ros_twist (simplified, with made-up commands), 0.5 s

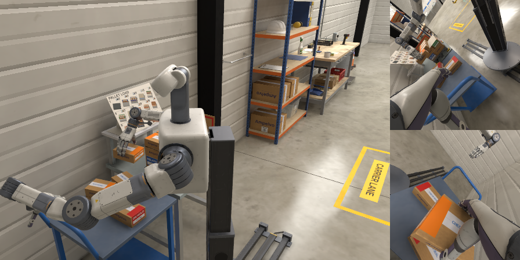R 368 -559 311, 11 -6 -99, 43 90 -1, 96, tips 15 -17 120, 21 109 121, 4 107 125, -12 107 121, -27 100 104. L 607 58 329, 10 -8 -99, 72 70 2, 96, tips 15 28 114, 21 -121 114, 4 -122 115, -13 -122 112, -28 -118 91. Base. Camera 42 1144 1202, -4 -91 -41, -100 4 -1

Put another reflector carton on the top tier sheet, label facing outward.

right_twist: {linear: {x: -0.250, y: -0.067, z: 0.100}, angular: {x: -0.01, y: 0.01, z: -0.18}}
right_gripper: {position: 0.095}
right_thumb: {thumb_x: 0.000, thumb_y: 0.000, thumb_z: 0.000}
right_index: {index_x: 0.000, index_y: 0.000, index_z: 0.000}
right_middle: {middle_x: 0.000, middle_y: 0.000, middle_z: 0.000}
right_ring: {ring_x: 0.000, ring_y: 0.000, ring_z: 0.000}
right_little: {little_x: 0.000, little_y: 0.000, little_z: 0.000}
left_twist: {linear: {x: 0.000, y: 0.000, z: 0.000}, angular: {x: 0.00, y: 0.00, z: 0.00}}
left_gripper: {position: 0.096}
left_thumb: {thumb_x: 0.000, thumb_y: 0.000, thumb_z: 0.000}
left_index: {index_x: 0.000, index_y: 0.000, index_z: 0.000}
left_middle: {middle_x: 0.000, middle_y: 0.000, middle_z: 0.000}
left_ring: {ring_x: 0.000, ring_y: 0.000, ring_z: 0.000}
left_little: {little_x: 0.000, little_y: 0.000, little_z: 0.000}
cmd_vel: {linear: {x: 0.000, y: 0.000}, angular: {z: 0.000}}
